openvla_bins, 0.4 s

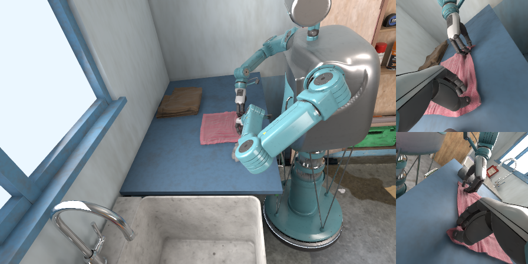R 252 -109 1332, 16 80 58, -36 59 -72, 18, tips 15 30 124, 21 62 125, 4 64 125. L 233 12 1182, 15 76 64, 45 52 -73, 13, tips 16 -35 124, 21 -64 125, 4 -63 125. Base. Camera 1634, -17 -78 -61

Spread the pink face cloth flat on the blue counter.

129 127 126 106 126 139 56 128 128 128 128 131 128 128 130 128 127 125 129 148 118 135 47 127 131 128 128 129 128 128 128 128 128 128 128
